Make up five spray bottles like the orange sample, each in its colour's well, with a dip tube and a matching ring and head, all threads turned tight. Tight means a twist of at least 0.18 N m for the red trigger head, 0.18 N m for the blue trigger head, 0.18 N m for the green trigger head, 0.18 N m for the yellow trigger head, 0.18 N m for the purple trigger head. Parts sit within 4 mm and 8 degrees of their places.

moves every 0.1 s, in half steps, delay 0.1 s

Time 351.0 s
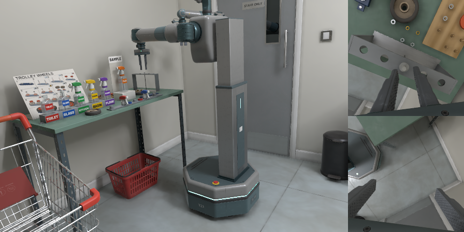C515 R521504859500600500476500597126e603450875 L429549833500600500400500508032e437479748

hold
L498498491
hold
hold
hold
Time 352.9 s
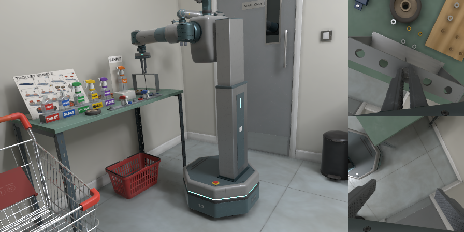C515 R521504859500600500476500597126e603450874 L429556832500600500400500508011e436483747

L502496496502500499497
L502482496500500500497
L502462496500500500497
L500424497500500500497
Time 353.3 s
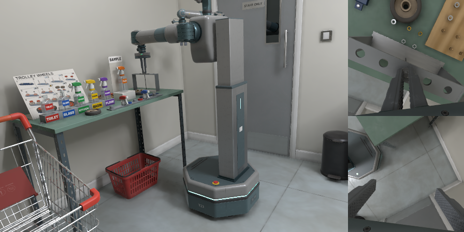C515 R520504859500600500476500597126e603450874 L429555832500600500400500508011e436483747

L500388497500500500497
L500354497500500500497
L502336496500500500497
L501326492500500500497
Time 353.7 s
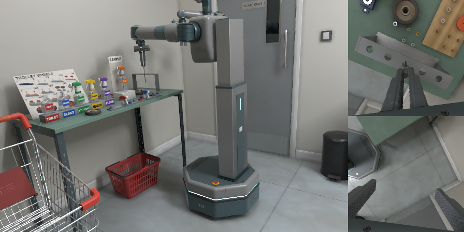C515 R520504859500600500476500597126e603450875 L429534833500600500400500508011e437471747

L499328483500500500497
L495338457500500500497
L489358424500500500497
L481394383500500500497
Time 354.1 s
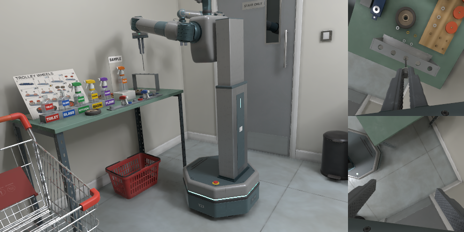C515 R521504859500600500476500597126e603450875 L429508828500600500400500508011e437456743

L474430353500500500497e428460370
L471468334499500498497e420484348
L472494326499500498497e424498342
L474516324499500498497
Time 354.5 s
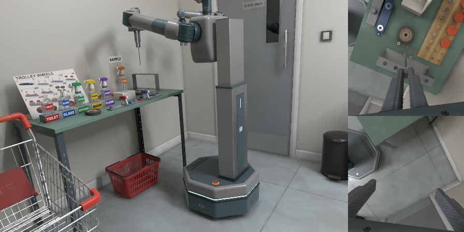C515 R520504859500600500476500597126e603450874 L424500804499600501400499508011e425451720

L474526324499500498497
L472532326499500498497
L471534324499500498497
L471534324499502498497
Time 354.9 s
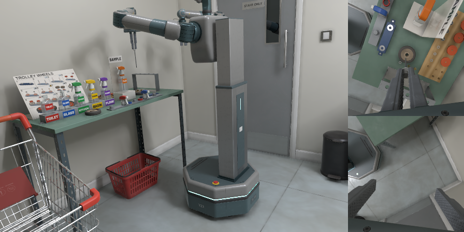C515 R521504859500600500476500597126e603450875 L419504777499600501400499508011e416455693

L472534326499502498497
L475532331499502498497e496534345
L476530346499500498497e505532358
L482524378499500498497e509524389
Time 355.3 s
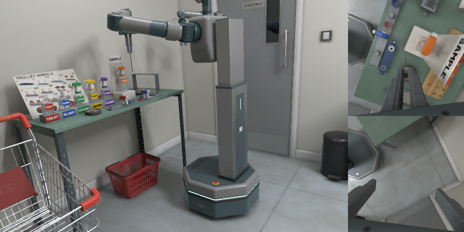C515 R520504859500600500476500597126e603450875 L415509750499600501400499509011e415460666

L488518414499500498497
L495510450497500500497
L499504477497500500497
L501500492497500500497
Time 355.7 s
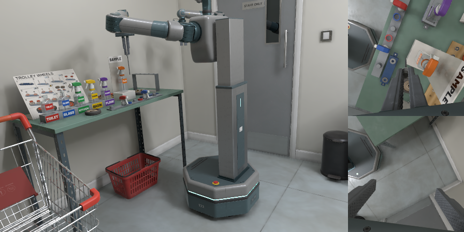C515 R520504859500600500476500597126e603450875 L413511739500600500400500509011e416463656

L503498497499500498497
L502498499500500500497
L502498499500500500497
L502498499500500500497
L502498499500500500497 B500501500
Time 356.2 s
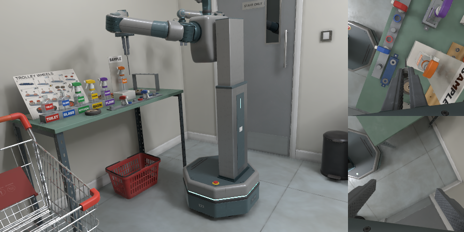C515 R520504859500600500476500597126e603450875 L413511739500600500400500509011e416463656

L502500499500500500497 B500507500
L503500497500500500497 B500518501
L499500493500500500497 B500532502
L494502487502500499497 B500544503
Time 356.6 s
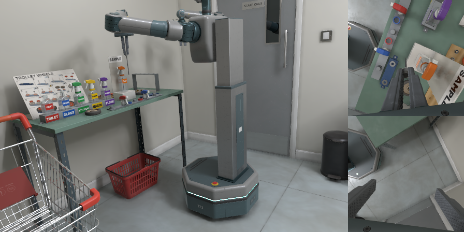C515 R517504855499600499475501597126e598450869 L410511735500600499400500509011e412463650

L491502486502500499497 B500554504
L496500493503500500497 B500560505
L502498499503500500497 B500563505
L505496503500500500497 B500562504
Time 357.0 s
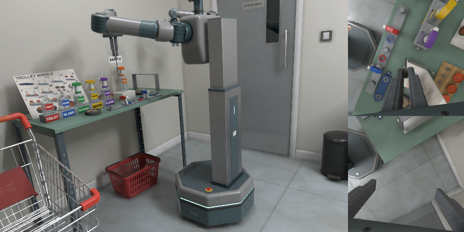C515 R498504832500600500474500597126e580450850 L392512711500600500400500507011e397463628

L505496503500500500497 B500559504
L504496502500500500497 B500554504
L503498500500500500497 B500546504
L504498499500500500497 B500535503
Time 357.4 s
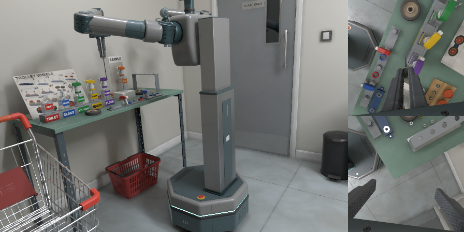C515 R482504813500600500473500596126e565450831 L378512690500600501400500506011e384463607

L507498502498500501497 B500522502
L509496508498500501497
L509494508498500501497
L508494506498500501497
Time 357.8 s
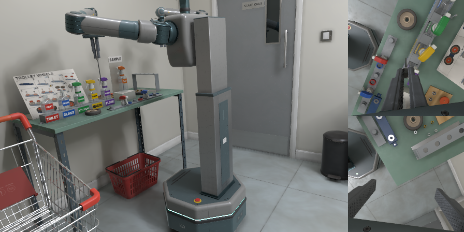C515 R478504808500600500473500596126e561450827 L375512685500600500400500506011e380463603

L503498500498500501497
L496500493500500500497
L497502490500500500497
L501500494502500499497
